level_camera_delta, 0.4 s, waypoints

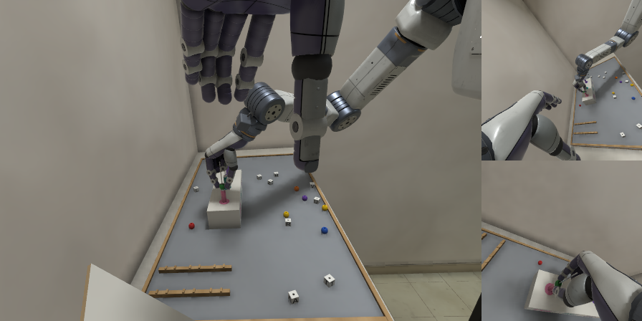R -64 288 538, -3 100 -9, -96 0 29, 4, tips 16 35 125, 15 61 126, 6 45 63, -10 42 56, -22 41 51. L 16 45 198, -11 97 23, 39 26 -88, 96, tips 15 12 123, 21 -106 124, 4 -106 125, -13 -107 122, -28 -104 102. Base. Camera 408, -3 39 92, 100 7 0

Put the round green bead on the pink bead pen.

R501501500500500500511t499491499i499506499m500499503r500499504l501498505 L500500500 B500500500
